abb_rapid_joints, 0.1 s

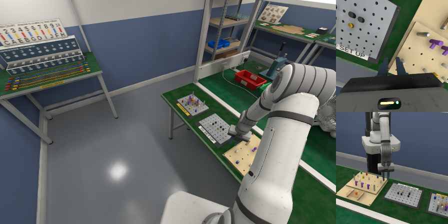R joints 8 43 111 0 27 3, 553 -66 818, 0 0 -100, -19 -98 0, 21. Torso joints 518. Base. Camera 0 175 1551, 66 22 -72, 31 -95 0
MoveAbsJ [7.7,42.8,110.8,0.4,26.6,2.7], vmax, fine, tool0;
g_MoveTo 21.0;
Set_torso [518.4];
Set_base [0.0,0.0,0.0];

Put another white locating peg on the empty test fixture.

MoveAbsJ [10.9,41.8,114.2,-0.2,24.5,0.1], vmax, fine, tool0;
Set_base [-0.1,0.0,0.0];
